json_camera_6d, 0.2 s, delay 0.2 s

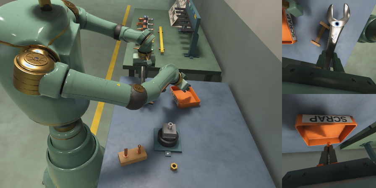R 246 -33 1069, 57 30 77, -53 -58 62, 4. L 10 -98 1059, -5 75 66, -100 -4 -3, 23. Base. Camera 740, 5 -75 -65
{"right": {"position": [0.246, -0.033, 1.069], "rotation": [-0.634, 0.754, 0.171, -0.527, -0.583, 0.618], "gripper": 0.004}, "left": {"position": [0.010, -0.098, 1.059], "rotation": [-0.004, 0.659, -0.752, -0.999, -0.043, -0.032], "gripper": 0.023}, "base": [0.000, 0.000, 0.000]}

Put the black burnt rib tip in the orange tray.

{"right": {"position": [0.244, -0.012, 1.088], "rotation": [-0.633, 0.755, 0.173, -0.527, -0.583, 0.618], "gripper": 0.000}, "left": {"position": [0.010, -0.099, 1.058], "rotation": [-0.004, 0.658, -0.753, -0.999, -0.043, -0.032], "gripper": 0.000}, "base": [0.000, 0.000, 0.000]}
